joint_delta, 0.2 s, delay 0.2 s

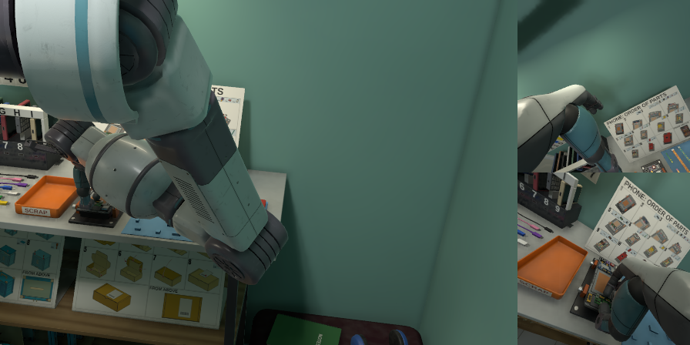R joints 34 24 -56 114 -2 -93 67, 550 -4 42, 0 -1 -100, 98 -19 0, 6, tips 25 40 133, 27 77 135, 9 55 82. L joints 88 23 -55 101 47 -105 58, 726 -4 509, 0 0 -100, -100 0 0, 119, tips 22 14 152, 30 -130 154, 6 -130 154. Torso joints 553. Camera -634 -375 707, 91 -1 -42, 2 -100 7

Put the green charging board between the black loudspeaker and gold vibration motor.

R499496496493495507504494t500503499i501497499m500500501
